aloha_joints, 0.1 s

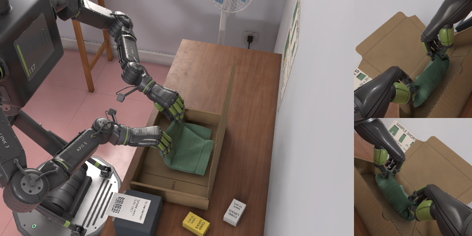R joints 56 37 -93 112 -13 -58 82, 504 -45 71, 49 10 -87, 79 37 49, 0, tips 19 48 122, 31 58 126, 4 56 125, -13 50 121, -27 52 109. L joints 34 41 -65 114 -10 -50 59, 508 89 72, 49 -8 -87, -79 38 -48, 0, tips 20 -46 122, 16 -61 126, 4 -56 124, -13 -51 122, -28 -54 109. Torso joints 408. Base. Camera 739 -769 1041, -17 66 -73, 97 25 0
[0.593, 0.712, -1.141, 1.983, -0.182, -0.864, 1.034, 0.00, 0.020, -0.046, 0.122, 0.016, -0.061, 0.126, 0.004, -0.056, 0.124, -0.013, -0.051, 0.122, -0.028, -0.054, 0.109, 0.981, 0.649, -1.626, 1.952, -0.231, -1.006, 1.426, 0.00, 0.019, 0.048, 0.122, 0.031, 0.058, 0.126, 0.004, 0.056, 0.125, -0.013, 0.050, 0.121, -0.027, 0.052, 0.109, 0.408, 0.000, 0.000, 0.000]

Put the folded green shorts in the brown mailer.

[0.591, 0.712, -1.139, 1.986, -0.170, -0.877, 1.036, 0.00, 0.020, -0.072, 0.106, 0.020, -0.037, 0.116, 0.005, -0.049, 0.120, -0.013, -0.052, 0.122, -0.028, -0.054, 0.109, 0.980, 0.651, -1.626, 1.958, -0.222, -1.008, 1.424, 0.00, 0.020, 0.074, 0.106, 0.020, 0.037, 0.117, 0.005, 0.047, 0.121, -0.013, 0.050, 0.121, -0.027, 0.052, 0.109, 0.408, 0.000, 0.000, 0.000]
